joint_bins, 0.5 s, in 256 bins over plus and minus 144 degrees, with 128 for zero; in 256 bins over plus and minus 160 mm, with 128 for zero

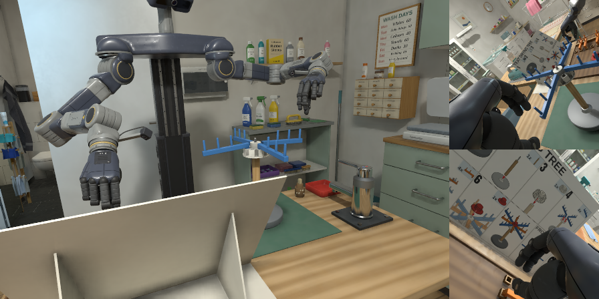R joints 54 52 -83 89 25 -60 36, 590 -245 148, 12 -7 -99, 99 0 12, 16, tips 15 32 124, 23 62 125, 6 62 125, -10 40 66, -21 39 59. L joints 94 84 -86 88 135 -65 -67, 444 375 322, 22 -27 -94, -60 72 -35, 40, tips 15 -19 125, 24 -74 125, 6 -74 125, -10 -40 66, -21 -39 59. Torso joints 711. Base. Camera 1178 -178 402, -92 32 -23, 34 94 -5

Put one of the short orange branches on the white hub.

129 127 126 114 132 138 119 41 128 128 128 128 128 128 128 128 128 128 128 128 128 128 128 128 128 128 128 128 128 128 105 128 128 128 128 128 128 128 128 128 128 128 128 128 128 128 128 128 128 128
